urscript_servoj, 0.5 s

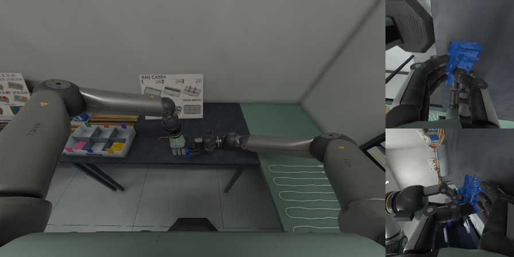R joints 67 37 -113 83 12 38 -118, 534 21 833, 1 98 -21, 0 -21 -98, 19, tips 0 27 111, 23 65 146, 0 64 147, -23 64 147. L joints 94 22 -115 94 -58 9 -20, 499 57 806, -10 -16 -98, 99 -6 -9, 0, tips 0 10 145, 23 -10 147, 0 -8 146, -23 -10 147. Torso joints 707. Base. Head 0 49. Camera 133 -1 1430, 66 0 -75, 0 -100 0
servoj([1.1750, 0.6479, -1.9766, 1.4430, 0.2022, 0.6701, -2.0615]) # right
rq_move(216) # right
set_thumb([0.000, 0.027, 0.111]) # right
set_index([0.023, 0.065, 0.146]) # right
set_middle([0.000, 0.064, 0.147]) # right
set_ring([-0.023, 0.064, 0.147]) # right
servoj([1.6327, 0.3765, -2.0144, 1.6493, -1.0187, 0.1645, -0.3496]) # left
rq_move(255) # left
set_thumb([0.000, 0.010, 0.145]) # left
set_index([0.023, -0.010, 0.147]) # left
set_middle([0.000, -0.008, 0.146]) # left
set_ring([-0.023, -0.010, 0.147]) # left
set_torso([0.707])
set_base([0.000, 0.000, 0.0000])
set_head([0.0003, 0.8516])

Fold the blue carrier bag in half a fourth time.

servoj([1.1750, 0.6491, -1.9776, 1.4437, 0.2007, 0.6690, -2.0611]) # right
rq_move(213) # right
set_index([0.023, 0.072, 0.145]) # right
set_middle([0.000, 0.065, 0.146]) # right
set_ring([-0.023, 0.066, 0.147]) # right
servoj([1.6117, 0.1991, -2.0959, 1.2558, -1.1117, 0.5736, -0.5349]) # left
set_thumb([0.000, 0.009, 0.145]) # left
set_index([0.023, -0.009, 0.146]) # left
set_middle([0.000, -0.003, 0.145]) # left
set_torso([0.706])
set_base([0.000, 0.000, -0.0001])
